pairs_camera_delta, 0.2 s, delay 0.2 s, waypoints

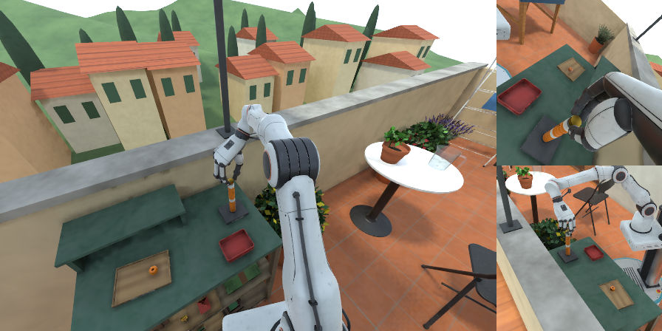R -79 60 830, 0 78 62, -81 36 -46, 18, tips 21 46 176, 33 87 178, 8 85 178, -15 61 80, -31 59 72. Base. Camera 1566, 0 -78 -62

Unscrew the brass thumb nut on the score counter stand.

position x=+0 y=+0 z=+0 rotation rx=-0.1 ry=+0.9 rz=+0.6 grip=+4 thumb thumb_x=+0 thumb_y=-3 thumb_z=+0 index index_x=+0 index_y=+2 index_z=+0 middle middle_x=+0 middle_y=+3 middle_z=+0 ring ring_x=+0 ring_y=+0 ring_z=+0 little little_x=+1 little_y=-1 little_z=+1 | base forward=+0 left=+0 turn_left=+0.0
